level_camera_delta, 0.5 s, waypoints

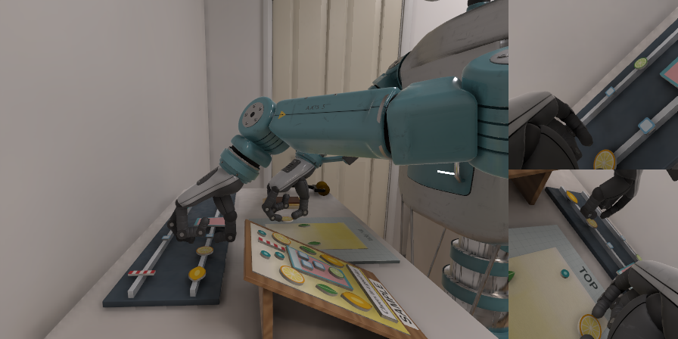R 68 214 567, 0 100 0, -95 0 -32, 12, tips 17 27 107, 18 65 108, 6 44 67. L -85 202 426, 0 100 0, 100 0 3, 17, tips 17 -24 106, 17 -69 108, 6 -43 74. Base. Camera 234, 0 17 99, 100 1 0

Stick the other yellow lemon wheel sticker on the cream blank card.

R500511499500500500497t500502499i500497499m500500500 L499502499500500500501t500500500i500500500m500500500 B500500500
